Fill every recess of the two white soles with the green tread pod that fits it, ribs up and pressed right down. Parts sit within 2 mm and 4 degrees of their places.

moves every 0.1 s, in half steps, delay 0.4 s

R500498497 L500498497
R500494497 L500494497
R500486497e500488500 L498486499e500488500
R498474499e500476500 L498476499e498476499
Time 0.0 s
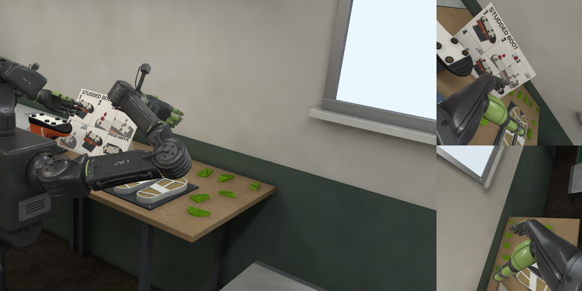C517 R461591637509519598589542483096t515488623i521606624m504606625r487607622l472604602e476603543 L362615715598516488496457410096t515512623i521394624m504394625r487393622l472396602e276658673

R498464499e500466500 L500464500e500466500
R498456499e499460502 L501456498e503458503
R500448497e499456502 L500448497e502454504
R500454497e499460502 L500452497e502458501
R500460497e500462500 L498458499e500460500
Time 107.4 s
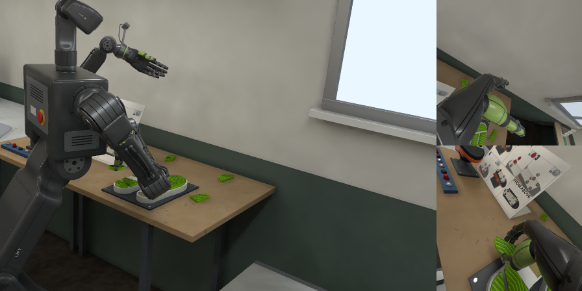C517 R412666682483599500497500600027t514525624i523567625m506568625r490543556l478542551e459645599 L444570734588516455465457417096t515512623i521394624m504394625r487393622l472396602e347614725

B496476450
B495471439
B495469436
B495470436
B496473443
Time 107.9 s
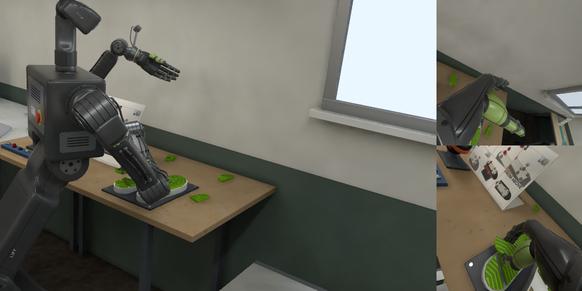C517 R422667675483599501506500600027t514525624i523567625m506568625r490543556l478542551e460645587 L458571724583515447457456421096t515512623i521394624m504394625r487393622l472396602e360613722

B497479454
B498486468
B499493485
hold
hold
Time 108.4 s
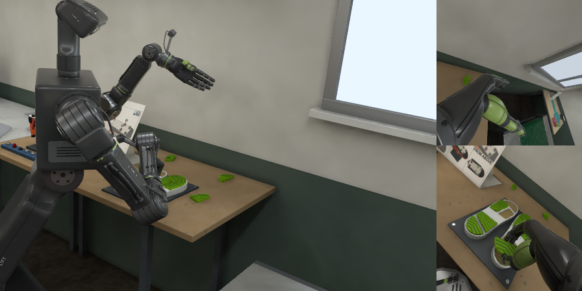C517 R444666647484599505529500596027t514525624i523567625m506568625r490543556l478542551e461645554 L491570686569516429440457432096t515512623i521394624m504394625r487393622l472396602e395614709

Rt502516496i499491497m500493498
hold
hold
hold
hold
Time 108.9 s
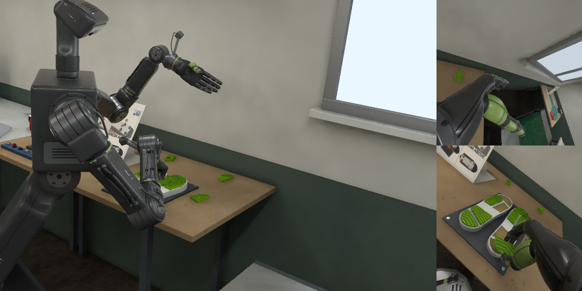C517 R447666643484599506533500594027t514525624i523567625m506568625r490543556l478542551e460645546 L496571680566516426437457435096t515512623i521394624m504394625r487393622l472396602e403614705

hold
R496506502
R493514505
R492512504
R495508503
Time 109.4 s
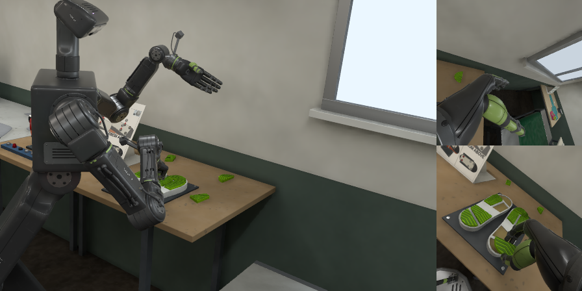C517 R448666643484599506533500594027t514525624i523567625m506568625r490543556l478542551e460645546 L496570679566516426437457435096t515512623i521394624m504394625r487393622l472396602e404614705

hold
R498500499500498500500
hold
hold
hold
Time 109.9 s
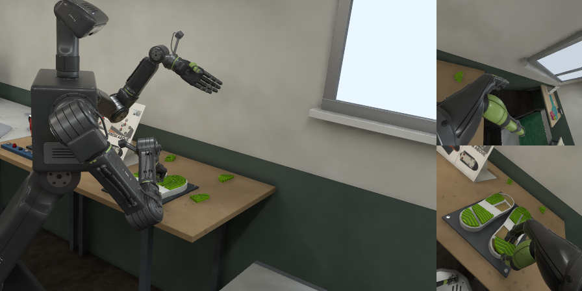C517 R446670644484599506533500594027t514525624i523567625m506568625r490543556l478542551e459645546 L496571680566516426437457435096t515512623i521394624m504394625r487393622l472396602e403614705

R494502501502500501500
R492508504
R495516503500500503500
R500520503
R503516500
R503508500
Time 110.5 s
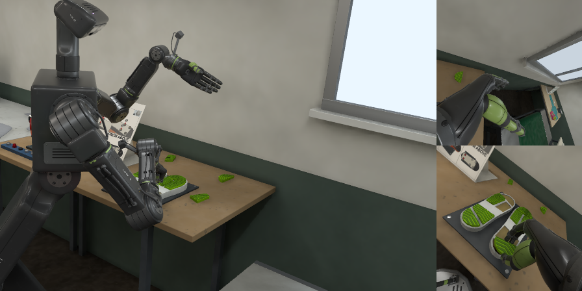C517 R446670645483598506532500595027t514525624i523567625m506568625r490543556l478542551e458646546 L496570680566516426437457435096t515512623i521394624m504394625r487393622l472396602e403614705

R501504498
hold
hold
hold
Rt501508498i500495499m500497499
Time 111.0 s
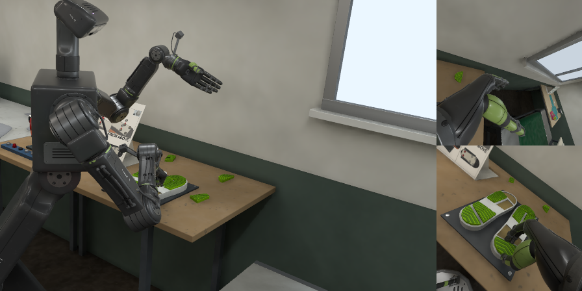C517 R446674646482598506532500595027t515525624i523567625m506568625r490543556l478542551e457646546 L496571680566516426437457435096t515512623i521394624m504394625r487393622l472396602e403614705

R500500497t500501500i500500501m500500501
R500498497t500498500i500502500m500502500
R500494497t500497500i500504500m500505500
R498480499t500495500i500507500m500507500r500499502l500499501
R498468499m500506500r500496503l501497503
R498476499i500503500m500503500r500499505l500499504 L498496496
Rt500499500r500499504l500499503
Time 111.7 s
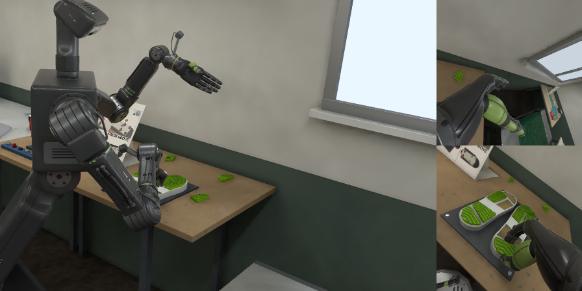C517 R446674646482598506532500595031t515522625i523568625m507569625r490543556l478542551e457646546 L496571680566516426437457435096t515512623i521394624m504394625r487393622l472396602e403614705

Rr500501505l500501504
Rr500499505l501499504
Rl501499504
Rr500500502
R500498497r500500501
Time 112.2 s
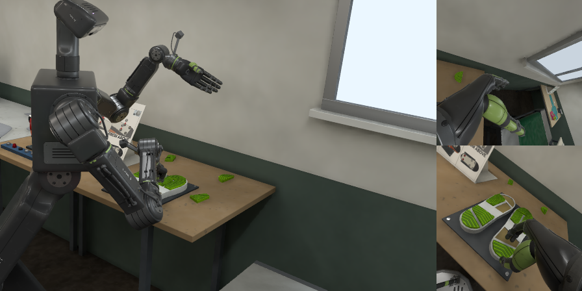C517 R446670646482598506532500595042t515518625i523574625m507575625r490541561l478540555e458645547 L496570680566516426437457435096t515512623i521394624m504394625r487393622l472396602e404613705

hold
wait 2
R497500497498500493500t500506500i500495500m500496500
R494502498497500487500
R493500499497500485500i500495500m500496500e507490514
R493498499496500483500t500505500i500495500m500496500
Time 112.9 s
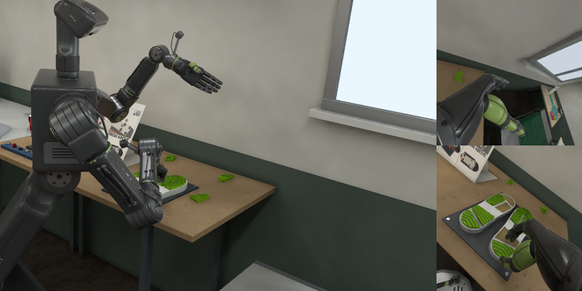C517 R446670646482598506532500595042t515518624i523574625m507575625r490540566l479539559e458645547 L496570680566516426437457435096t515512623i521394624m504394625r487393622l472396602e404613705

R494498498496500486500t500504500i500495500m500496500e514484517
R494500498496500489500t500505500i500495500m500496500
R494502498498500490500t500505500i500495500m500496500e514486511
R496504499498500493500t500505500i500495500m500496500
R498508499t500505500i500495500m500496500e512488505
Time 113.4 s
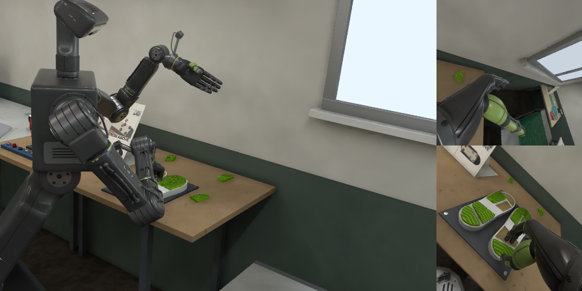C517 R445671646494600502532499595028t515525625i523567625m507569625r490540566l479539559e459644550 L496570680566516426437457435096t515512623i521394624m504394625r487393622l472396602e404613705

R497512497t500505500i500495500m500496500e514488501
R500510497t500505500i500496500m500496500e513490500
R498510496t500501500m500495501e510492500
Rt500501499m500495500e506494499
Rt501509498i500497499m500499499
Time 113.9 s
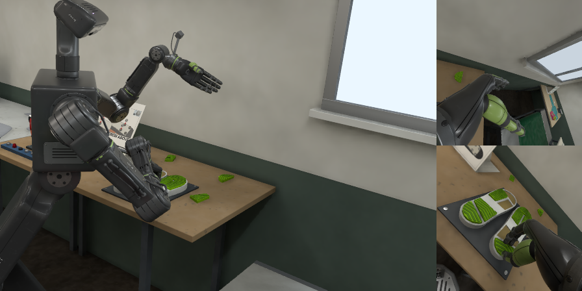C517 R445673646501600500532500595014t515533625i523560626m507563625r490540566l479539559e463641552 L496570680566516426437457435096t515512623i521394624m504394625r487393622l472396602e404613705

Rt502519494i499492497m499496497r500500498l500501498
Rt503528490i498488495m499493495r500500497l501500497
Rt503526491i498490496m499493497l501500497
Rr500500497l501500498 Lr500502500
Rt503520492r500500497l500500498 Li501500500m501500500r500520501l501508504
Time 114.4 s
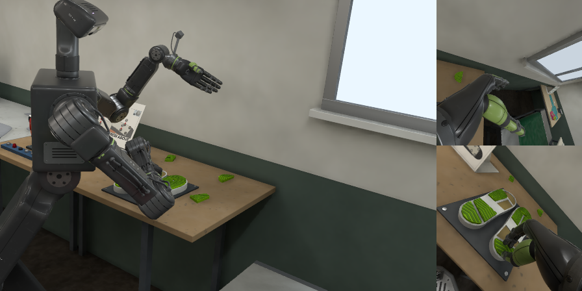C517 R445673646501600501532499595011t515531625i523557626m507558625r490540566l479539559e465638552 L496570680566516426437457435096t515512623i521394624m504394625r487393622l472396602e403613705

Rl500500498 Li502500500m502500500r501551487l503537506
Rm500501500r500500497l500500498 Li502500500r502562457l507561486
Rl500501498 Lr502542447l506553460
Rr500501497l500501498 Lr502515463l505526456
Rl500501498 Lr501501487l501504474
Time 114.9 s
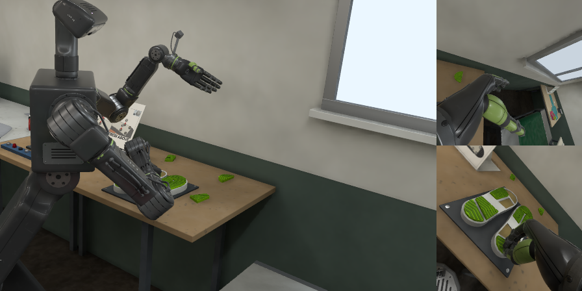C517 R444673645500600500532500595000t514538624i522548622m505550621r490540561l479539555e465638552 L496570679566516426437457435096t515512623i522395624m505394625r487407623l472401605e403614705

Lr500500498l500500492
R505500507t503518493i500499500 L500502500502500501500t500496501i500506501m500505500r500499496l500499495
R510482510506496508500t501504499i502512504m501512504r500500501l500500501 L501522496510500503500
R516456516513494516500t501477504i505535507m501534507r500500505l501499505 L502544491521502507500t500496501m500505500
R529428511519492521500t500457501i503543504m501547504r500499505l500499504 L501568486531504513500t500495501i500502500m500501500l500500499
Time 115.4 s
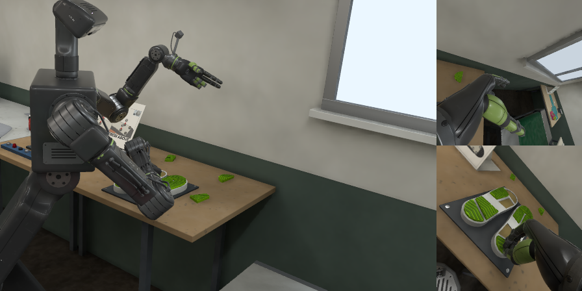C517 R444673645500600499532500595000t514538624i522548622m505551621r490541557l479540552e465638552 L496570679566516426437457435096t515512623i523394624m506394625r490461570l479461564e403614705

R543412499525492523500t500457500i500541498 L501588480541506516500t500490502i500504501m500503501r500500498l500500498
R559406482531494523500t500470496i498524496m500522497r500500502l500500502 L502600473547508518500t500499500i501500500m500501500r499500500l500501500
R574408470534494518500i498512497r500500502 L503608471549508520500r500500501
R585420456535498514500 L503612474549510522500r500500501l500500501
R590432445535502508500r500500502l500500502 L504614477549512522500i500499500
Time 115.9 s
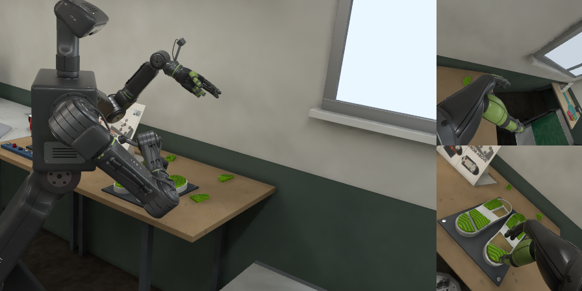C517 R449662648488599509528495596063t515510627i526586629m507591628r491540562l479540556e469636550 L496584678562534430439465429091t515506625i523401625m506399625r490460566l479461560e401614705

R589446433534506502500 L504614477548514524500
R587458424531510497500r499500502 L505614475546516525500
R583470413529512493500l500500501 L506614474545518527500
R577478408526514490500e480484390 L505614473545518527500
R573486399523516488500 L505618473544518529500
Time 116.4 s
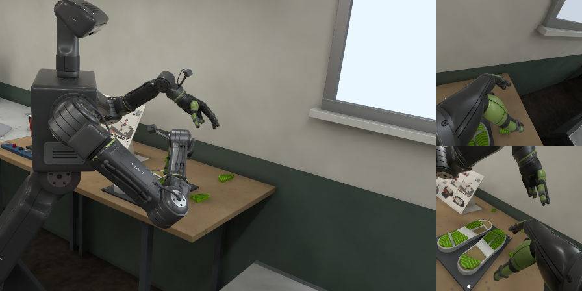C517 R471640638475588540529468590096t515489624i524602625m507604625r491540565l479539558e476632528 L497617672545574449435488425090t515506624i524401625m506400625r490460566l478461560e398617704

R565492396520518485500 L505614475541518529500
R558498392516520484500 L505596478535516527500
R551502389512522482500 L504576483527512520500
R542506387509522479500 L502552488517508514500
R534508390507522479500 L498530493511506509500e515502492
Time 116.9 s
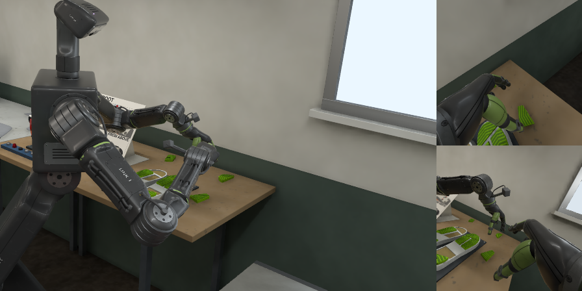C517 R493633614490577563536444574096t515489623i524602625m507604625r490540566l478539560e471628498 L497651667516597481424500435090t515506624i524401626m506400625r490460566l478461560e405624699

R525508401504522483500 L497514497
R516510415500518484500
R512512419499518486500
R508510415498518483500
R504510410497518482500
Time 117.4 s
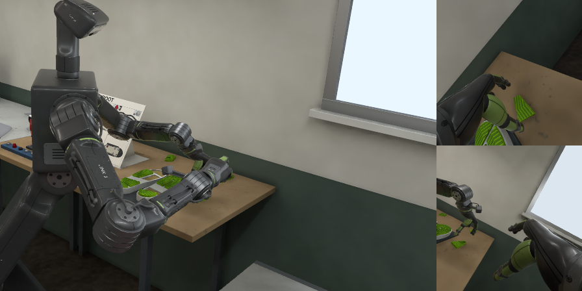C517 R507634583517569570539430560096t515489623i524602625m507604625r490540566l478539560e455617471 L497667664500600500418500443090t515506624i524401626m506400625r490460566l478461560e413628692

R501514402494520482500e397534495
R495514390491524480500
R489514382488526477500
R480514380485526477500
R475510380481526479500e388524535
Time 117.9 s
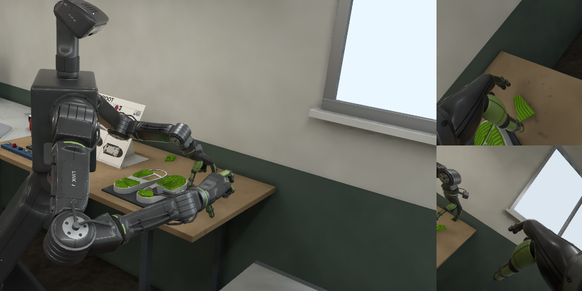C517 R511636559540566564537425555096t515489623i524602625m507604625r490540566l478539560e432623464 L497667664500600500418500443090t515506624i524401626m506400625r490460566l478461560e413628692

R469508384480526481500e398516538
R466506397480524481500e413516542 L500498500
R468504414482520485500e432514542
R474502437486514489500e452508533
R481502461491510492500e471504523
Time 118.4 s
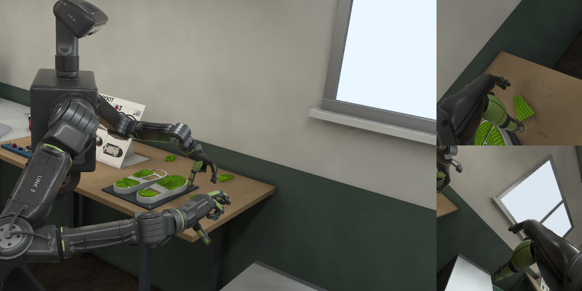C517 R507639526567562542534425556096t515489623i524602625m507604625r490540566l478539560e400632470 L497667664500600500418500443090t515506624i524401626m506400625r490460566l478461560e413628692

R488500480e484504513
R495498493
R498500499
hold
hold
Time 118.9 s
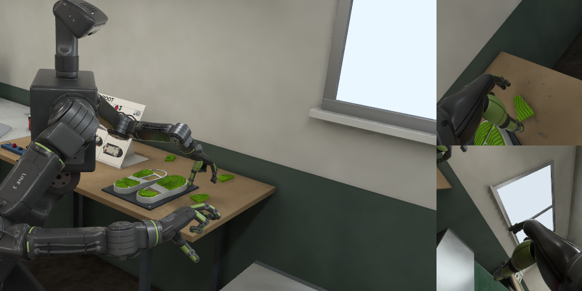C517 R501639507579557523534428561096t515489623i524602625m507604625r490540566l478539560e383635479 L497667664500600500418500443090t515506624i524401626m506400625r490460566l478461560e413628692

R499498502498500499500
hold
L499498502
hold
L499498502
hold
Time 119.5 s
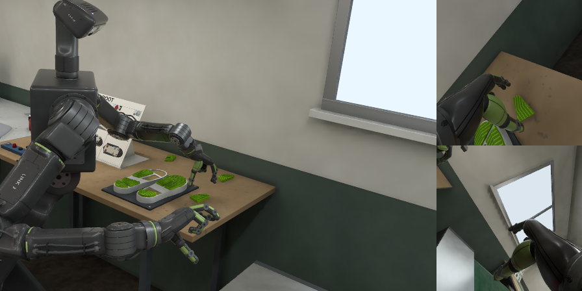C517 R501639506579557523533429561096t515489623i524602625m507604625r490540566l478539560e383635480 L497667664500600500418500443090t515506624i524401626m506400625r490460566l478461560e413628692

hold
L495532503
L493562505500498503500
L496558505
L499540502
L499528502
L497520500
L499512502
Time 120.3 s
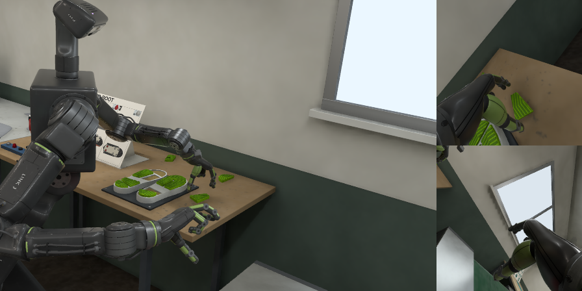C517 R501639506579557523533429562096t515489623i524602625m507604625r490540566l478539560e383635480 L496674664499600500418500442090t515506624i524401626m506400625r490460566l478461560e411630691

L499510502
L500508500
L500508500
Lm501500500
hold
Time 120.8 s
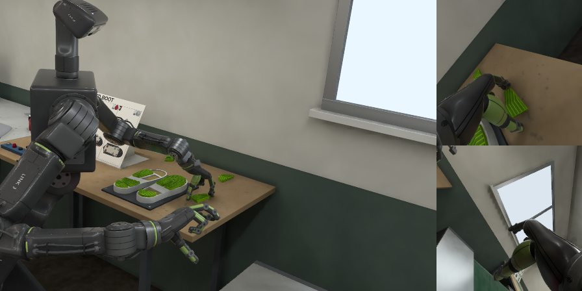C517 R501639506579557523533429562096t515489623i524602625m507604625r490540566l478539560e383635480 L496682665499600500418499442090t515506624i524401626m506400625r490460566l478461560e410633690

Lm501499501
hold
Lt500494500i500505500m501507501
L498502499t500488500i500511500m501513500
L498498499t500488500i500511500
L498496499t500489500i500511500m500512500
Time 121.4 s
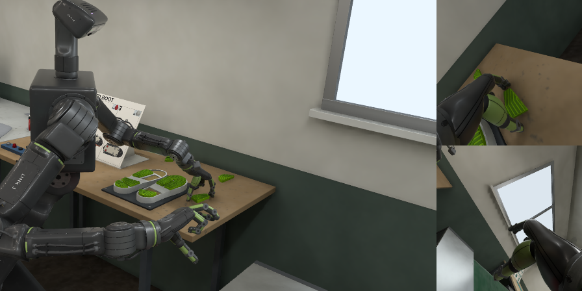C517 R501639506579557523533429562096t515489623i524602625m507604625r490540566l478539560e383635480 L497683665500600501419501442090t515506624i524401626m506401625r490460566l478461560e410633689

L497496500i500502500m500502500l501500499
Lt500488500i499504500m499504500r500500497l501500497
L499492502t501482499i499506500m499507499
L500476500r500500497l501500497
L500458500t501482499i500509500m500510499r500500497l501500497e505482512
L499444502i500510500
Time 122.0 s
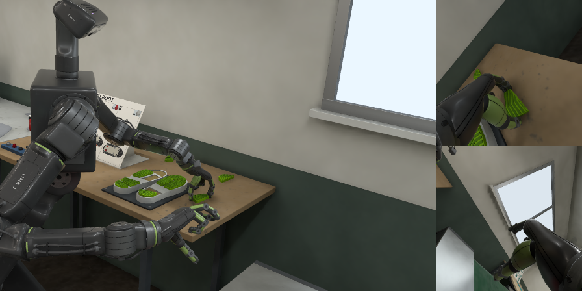C517 R501639506579557523533429562096t515489623i524602625m507604625r490540566l478539560e383635480 L496682665499600500419500442067t515495624i524413626m507412625r490460566l478461560e410633689

L499444502t500483499r500500497l500500498
L500464500m500510499r500500497l500500498
L498488499
Lt500482499r500499498l500499498
hold
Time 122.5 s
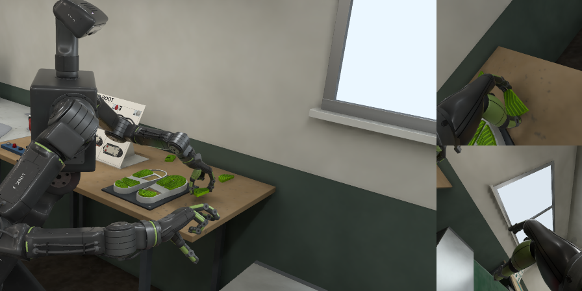C517 R501639506579557523533429562096t515489623i524602625m507604625r490540566l478539560e383635480 L496674665499600500419500442065t516493624i524413626m506412625r490460561l479461555e411630691

L496498502500504500500
L478494498500516500500r499499499l500499499
L458488491498528499500
L435484488498544499500
L416484485500558500500r500499499l500499499
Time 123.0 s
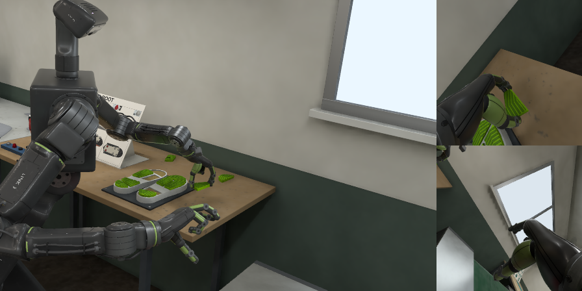C517 R501639506579557523533429562096t515489623i524602625m507604625r490540566l478539560e383635480 L496670664499600500419499442065t515493625i524413626m506412625r490459558l479460552e412629692

L403488482500568500500
L400492480500574500500
L399498478499576502500
L399506478497572500500
L413510483497562500500
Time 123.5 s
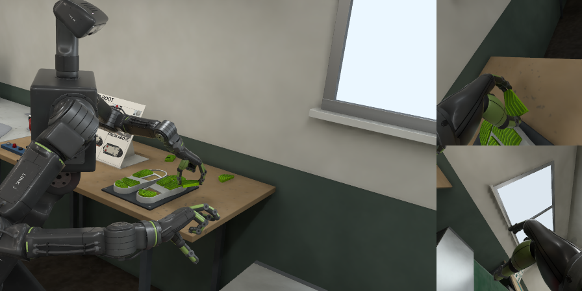C517 R501639506579557523533429562096t515489623i524602625m507604625r490540566l478539560e383635480 L483667662500600501404500472065t515493625i524413626m506412625r490458557l478459551e398622701

L432510485499550502500
L456508490500534500500
L473506495500522500500
L486504499499510502500
hold
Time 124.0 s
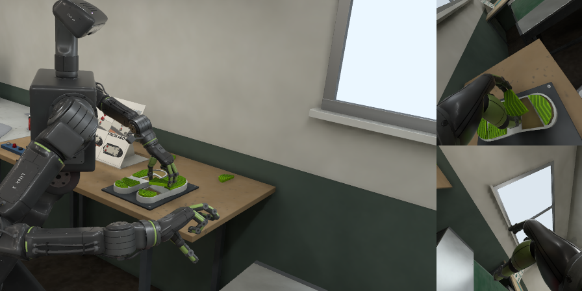C517 R501639507579557523533429562096t515489623i524602625m507604625r490540566l478539560e383635480 L456667657500600500408500538065t515493625i524413626m506412625r490458556l478458551e376600711

hold
hold
hold
hold
L504498498
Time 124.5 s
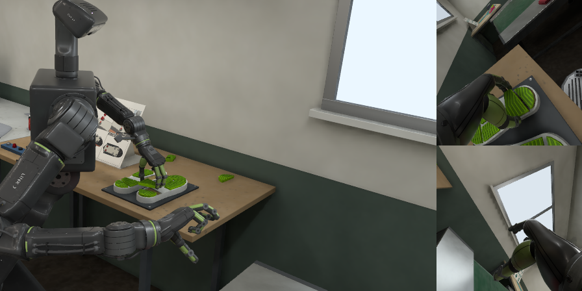C517 R501639507579557523533429562096t515489623i524602625m507604625r490540566l478539560e383635480 L449669655500600500416500554065t515493625i524413626m506412625r490458556l478458551e372595712

hold
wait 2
L502508501499500502500t502482499i499509500r500499499
L504516501496500505500
L504516501
L503512500
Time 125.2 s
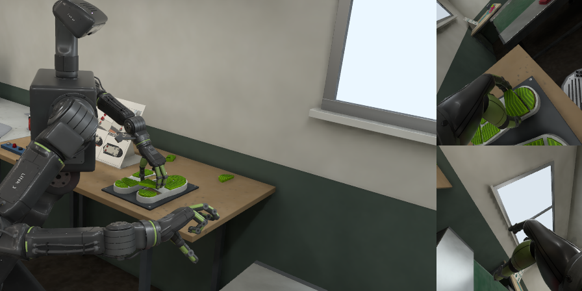C517 R501639507579557523533429562096t515489623i524602625m507604625r490540566l478539560e383635480 L449669655500600500416500554065t515493625i524413626m506412625r490458556l478458551e373595712

L504512501
L507512501
L507510501
L507508501
L504508501
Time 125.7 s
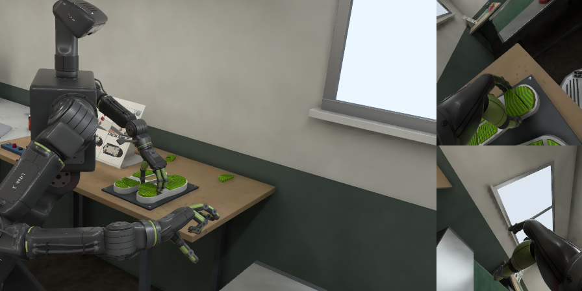C517 R501639507579557523533429562096t515489623i524602625m507604625r490540566l478539560e383635480 L450672655498600498416499554065t516493625i524413626m506412625r490457556l478458551e374598712

L502506501
Lt499481499
L502504501
hold
hold
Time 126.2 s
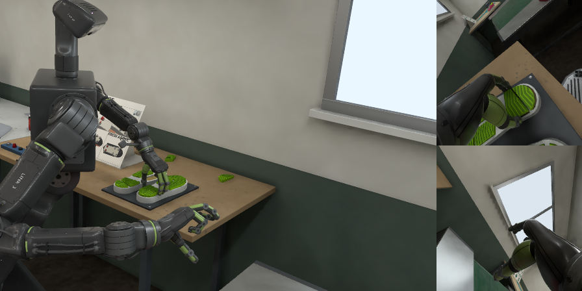C517 R501639507579557523533429562096t515489623i524602625m507604625r490540566l478539560e383635480 L451675655498600498416499554065t516493625i524413626m506413625r490457556l478458551e375600711

Lt500490500i500504500m500504500
L502502501t500499500i500499500m500500501
L502500501t500502500i500498500m500498500
L502496501t500504500i500496500m500496500
L500484500t500505500i500494500m500493500r500501502l500501501
L500472500t500505500r500502506l501503503
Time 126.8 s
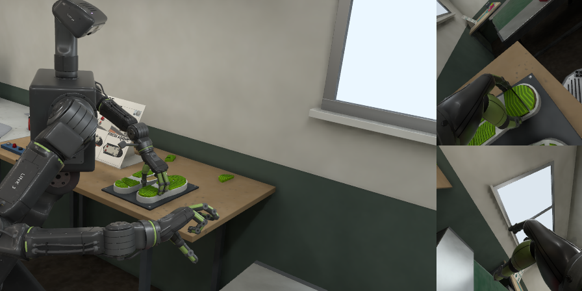C517 R501639506579557523533429562096t515489623i524602625m507604625r490540566l478539560e383635480 L451675655498600498416500554066t516495625i524413626m506413625r490457556l478458551e375600711

L500478500t500502500m500497500r500501504l500501504
Lr500503504l500501503
Lr500501505l501501506
hold
L500498500t499495500i500505500m500506500r500499504
L500494500t499489500i500511500m500512500
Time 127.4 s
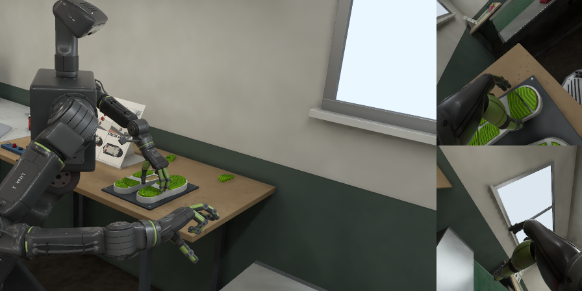C517 R501639506579557523533429562096t515489623i524602625m507604625r490540566l478539560e383635480 L451671655498600499416499554080t516501625i524407626m506405625r490459560l478460553e375598711

L500492500501500498500t500489500i500511500m500512500
Lt500490500i500510500m500512500
L500498497501500498500t500490500i500511500m500512500
L500500497501500498500t500490500i500512500m500512500
L498502499501500498500t500490500i500513500m500512500
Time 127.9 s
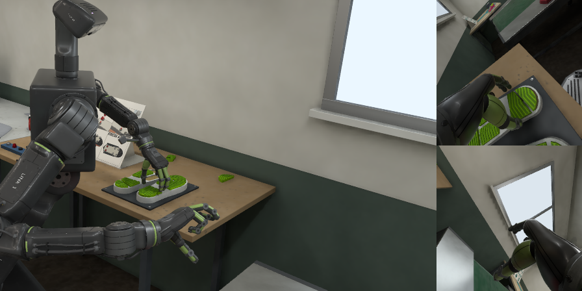C517 R501639507579557523533429562096t515489623i524602625m507604625r490540566l478539560e383635480 L451671655498600498416499554069t515496625i524412626m506411625r490460566l479461559e374598712

L498504499t500490500i500513500m500513500
L500506500t500490500i500507500m500506500
L500510500t500489500i500507500m500506500
L500514500t501493498i499506498m500505498r500500499
L497512500t500496500i500503500m500503500r499500500
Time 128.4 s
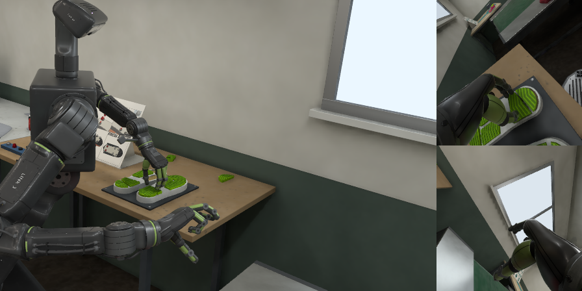C517 R501639507579557523533429562096t515489623i524602625m507604625r490540566l478539560e383635480 L451670655500600500416500554034t515480625i524430626m506431626r490460566l479461559e374598712

L496508502t501492498i499504499m500504499r500500499
Lt502484495i499507498m499507497r500500497l500500498
L499508502t501486495i499506497m499506497l501500497
Lt501493498i500502499m500502499r500500497
Lt499509504i501493502m501494503r500500502l500500502
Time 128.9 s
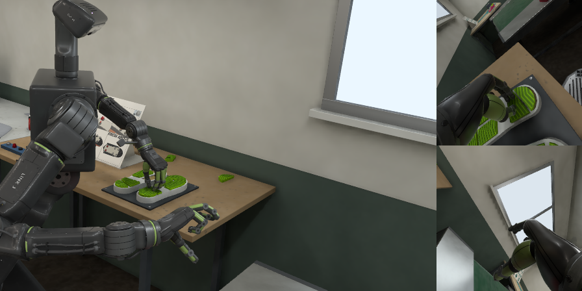C517 R501639506579557523533429562096t515489623i524602625m507604625r490540566l478539560e383635480 L451673655500600500416500554011t515468624i523442625m506442625r490460566l479461559e374599711

Lt499511504i502490503m501492503r500500502l500500502
L499496502t499511503i502489503m500493502r500500502
L497490503t499511502i501490502m500494501r500500502l500500501
L489488507t500507501i501493501m500498500
L480492509t500501500i500501500r500500501
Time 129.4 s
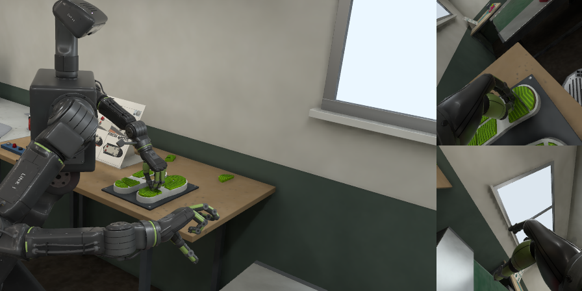C517 R501639506579557523533429562096t515489623i524602625m507604625r490540566l478539560e383635480 L451673655500600500416500554000t516458622i523446623m506446623r490460563l479461557e374599711

L484498507i499504499
L493504502t500498500
L500508500
L501508498i500501500
L498504493
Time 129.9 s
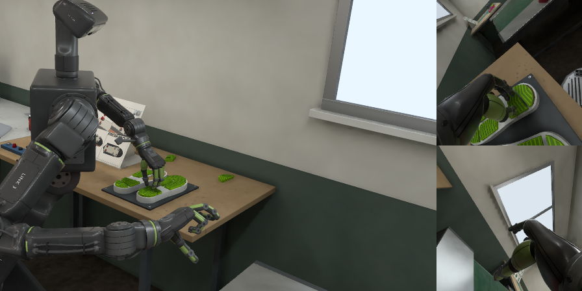C517 R501639507579557523533429562096t515489623i524602625m507604625r490540566l478539560e383635480 L448671656500600500416500554019t515470625i525434626m506438625r490460566l479461560e372595712

L495502488
L493502484
L493502484t502500500
L496502489t503500500
L499500494
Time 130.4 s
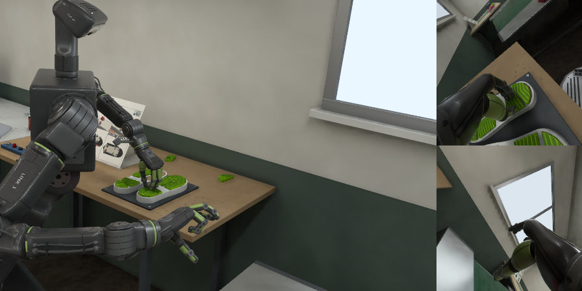C517 R501639507579557523533429562096t515489623i524602625m507604625r490540566l478539560e383635480 L447672656500600500416500554015t514468625i524438625m506438625r490460566l479461560e371595712

L500494500
L502486501
L502488501
Lt499500500
hold
